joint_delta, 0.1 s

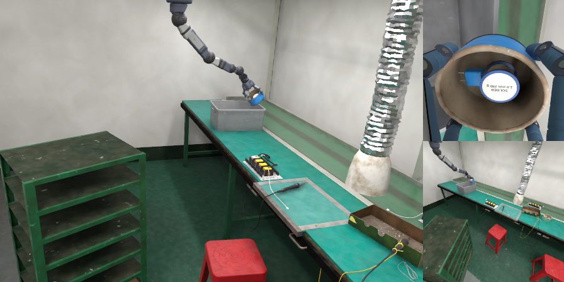R joints -8 36 40 -4 -39 49, 623 105 262, 59 13 -79, 67 -63 39, 122, tips 0 -68 147, 64 -2 147, 0 70 148, -74 -2 147. Torso joints 631. Base. Camera -175 -2510 849, 17 92 -34, 99 -16 6

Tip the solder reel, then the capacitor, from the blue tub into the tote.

R472447523542619508485t500515501i476501499m504479501r521495502 B500500500
